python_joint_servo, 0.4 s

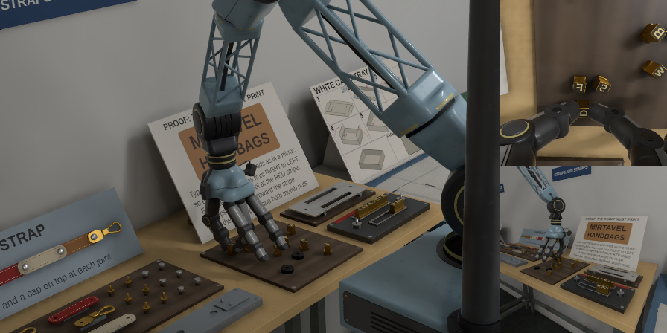R joints -27 39 -29 112 28 40 153, 656 46 30, -5 0 -100, -99 -12 5, 7, tips 0 -16 175, 30 117 163, 0 14 177, -30 114 166. Torso joints 508. Base. Camera -606 1072 809, 71 -61 -35, -67 -74 -6
arm.servo_j([-0.466, 0.684, -0.500, 1.946, 0.497, 0.694, 2.678])
arm.gripper.move(0.007)
arm.move_thumb(0.000, -0.016, 0.175)
arm.move_index(0.030, 0.117, 0.163)
arm.move_middle(0.000, 0.014, 0.177)
arm.move_ring(-0.030, 0.114, 0.166)
torso.move(0.508)
base.move(0.000, 0.000, 0.000)

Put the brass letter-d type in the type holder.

arm.servo_j([-0.477, 0.629, -0.522, 1.949, 0.449, 0.738, 2.646])
arm.gripper.move(0.000)
arm.move_thumb(0.000, -0.006, 0.172)
arm.move_index(0.030, 0.104, 0.172)
arm.move_middle(0.000, -0.001, 0.171)
arm.move_ring(-0.030, 0.103, 0.172)
